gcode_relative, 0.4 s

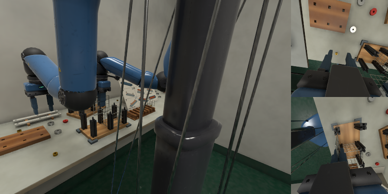R 343 88 189, 0 1 -100, 97 26 0, 6. L 390 331 182, 0 0 -100, 26 -97 0, 45. Base. Camera -306 280 439, 77 -56 -30, -57 -82 7

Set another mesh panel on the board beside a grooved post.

T1 G91 G1 X0.0 Y-1.2 Z-9.9 A-0.1 B-0.7 C0.0 S0.2
